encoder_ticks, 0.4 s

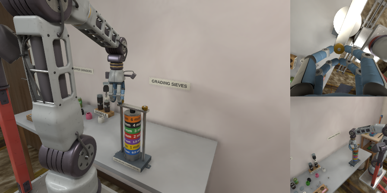R joints -12 -9 122 0 67 168, 599 69 323, -1 0 -100, -91 -41 0, 23, tips 18 -18 147, 18 21 147, -18 8 143, -18 -7 143. Torso joints 430. Base. Camera 6 -414 599, 83 46 -32, 49 -87 3
1914,1945,3436,2050,2814,3954,23,18,-18,147,18,21,147,-18,8,143,-18,-7,143,430,0,0,2048

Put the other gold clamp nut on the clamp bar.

1915,1942,3439,2049,2815,3869,28,18,-22,147,18,24,147,-18,11,143,-18,-10,143,430,0,0,2048
